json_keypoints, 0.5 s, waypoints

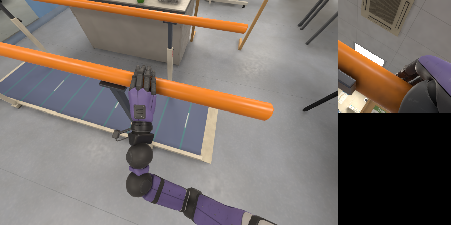R 387 -311 971, 23 -95 -21, 5 -20 98, 86, tips 15 -3 122, 21 98 121, 4 98 123, -13 99 119, -28 97 101. Base. Camera 219 -62 1288, 14 -45 -88, -96 -29 0
{"arm": {"points": [360.1, -196.4, 995.3, 384.7, -299.9, 918.4, 390.0, -321.3, 1022.6], "thumb": [14.7, -3.4, 121.9], "index": [21.2, 97.9, 120.8], "middle": [3.9, 98.2, 122.8], "ring": [-12.6, 99.2, 119.4], "little": [-27.6, 97.0, 100.9]}, "base": [0.0, 0.0, 0.000]}

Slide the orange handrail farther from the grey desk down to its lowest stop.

{"arm": {"points": [362.9, -210.7, 992.7, 388.0, -314.6, 917.7, 393.0, -335.1, 1018.3], "thumb": [14.6, -3.3, 122.0], "index": [21.2, 97.0, 121.0], "middle": [4.0, 98.2, 122.6], "ring": [-12.5, 99.3, 119.1], "little": [-27.6, 97.0, 100.5]}}
